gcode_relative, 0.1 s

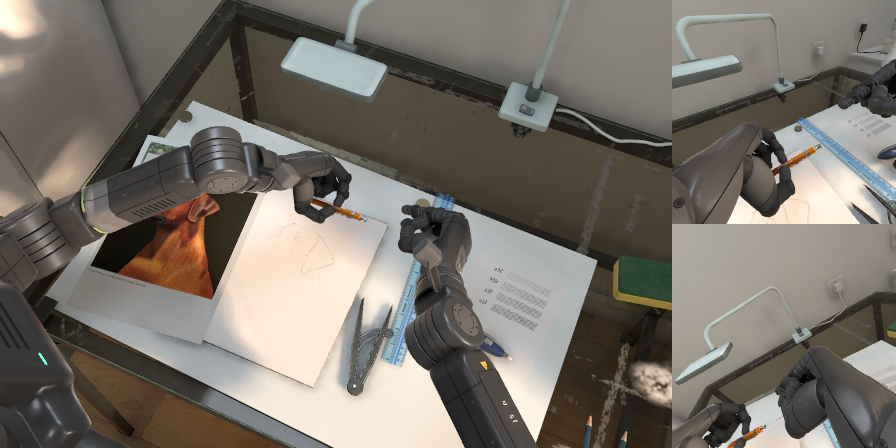R 585 -207 161, 45 79 -42, 87 -49 0, 0, tips 21 44 80, 17 48 124, 6 44 74, -10 40 67, -22 38 59. L 586 -94 90, -9 -50 -86, -98 21 -2, 0, tips 18 -36 106, 20 -54 108, 6 -45 62, -10 -43 56, -22 -42 51. Camera 65 -330 1019, 46 21 -86, 41 -91 0

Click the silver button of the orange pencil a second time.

T1 G91 G1 X-0.1 Y-14.4 Z3.0
T2 G91 G1 X-5.3 Y0.9 Z-4.9 A3.0 B-0.7 C-1.5 S0.0
